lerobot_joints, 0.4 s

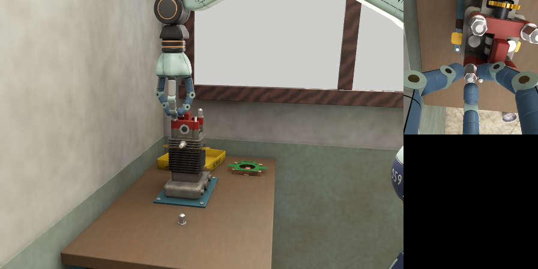R joints 13 47 62 1 65 -162, 615 -148 234, -1 0 -100, -85 53 1, 17, tips 0 -17 146, 14 8 146, -14 9 146. Torso joints 299. Base. Camera 520 792 411, 2 -97 -25, -100 -3 1
{"j1.pos": 13.3, "j2.pos": 47.5, "j3.pos": 61.9, "j4.pos": 1.2, "j5.pos": 65.2, "j6.pos": -161.7, "grip.pos": 12, "thumb_x.pos": 0.0, "thumb_y.pos": -17.0, "thumb_z.pos": 146.4, "index_x.pos": 13.7, "index_y.pos": 8.3, "index_z.pos": 146.3, "middle_x.pos": -14.2, "middle_y.pos": 8.6, "middle_z.pos": 146.0, "t1.pos": 299.2, "forward.pos": 0.0, "left.pos": 0.0, "turn_left.pos": 0.0}

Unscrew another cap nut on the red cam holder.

{"j1.pos": 13.3, "j2.pos": 47.1, "j3.pos": 61.9, "j4.pos": 1.2, "j5.pos": 65.5, "j6.pos": -142.6, "grip.pos": 14, "thumb_x.pos": 0.0, "thumb_y.pos": -17.1, "thumb_z.pos": 146.4, "index_x.pos": 15.0, "index_y.pos": 9.0, "index_z.pos": 146.5, "middle_x.pos": -14.6, "middle_y.pos": 8.9, "middle_z.pos": 146.1, "t1.pos": 299.1, "forward.pos": 0.1, "left.pos": 0.0, "turn_left.pos": 0.0}
